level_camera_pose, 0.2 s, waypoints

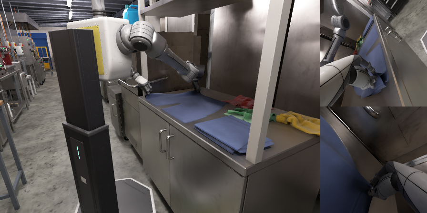R 315 384 1530, 27 96 11, -26 -4 96, 1, tips 17 39 136, 25 56 136, 7 57 137, -11 51 132. L -117 371 1436, 31 91 27, -73 4 69, 0, tips 21 -60 129, 25 -75 134, 6 -44 131, -11 -60 132. Base. Camera 1280, -1 32 95, 100 2 0
R579596633527596511474496596001t500500500i500500500m500500500r500500500 L471593609531591527427504569000t500500500i500500500m500500500r500500500 B500500500

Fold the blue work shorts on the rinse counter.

R579594632527596510473498596000t506541480i496479489m499486493 L472589607531592525429505570000t499499500i500503499m500497501
